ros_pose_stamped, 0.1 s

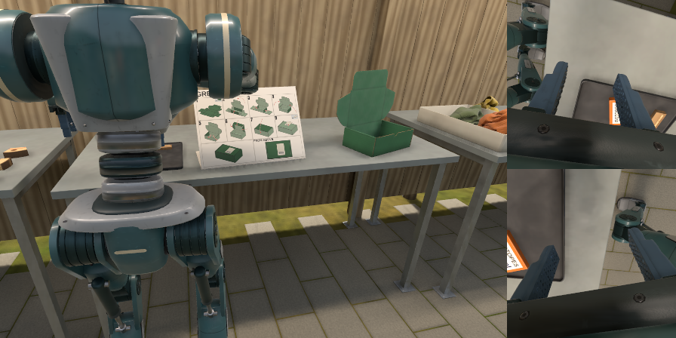R 310 4 140, 0 1 -100, -91 -41 0, 77. L 336 278 171, -1 -1 -100, 99 10 -1, 51. Base. Camera -683 -178 475, 90 -13 -42, -14 -99 1
right_pose: {position: {x: 0.3105, y: 0.0042, z: 0.1402}, orientation: {x: -0.838, y: 0.545, z: 0.002, w: 0.003}}
right_gripper: {position: 0.0768}
left_pose: {position: {x: 0.3358, y: 0.2781, z: 0.1715}, orientation: {x: -0.670, y: -0.742, z: 0.005, w: 0.001}}
left_gripper: {position: 0.0512}
base: {forward: 0.0000, left: 0.0000, turn_left: 0.000}

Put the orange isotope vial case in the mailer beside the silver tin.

right_pose: {position: {x: 0.3101, y: 0.0042, z: 0.1404}, orientation: {x: -0.838, y: 0.545, z: 0.002, w: 0.003}}
left_pose: {position: {x: 0.3355, y: 0.2781, z: 0.1717}, orientation: {x: -0.670, y: -0.742, z: 0.004, w: 0.001}}
base: {forward: -0.0001, left: 0.0083, turn_left: -0.002}
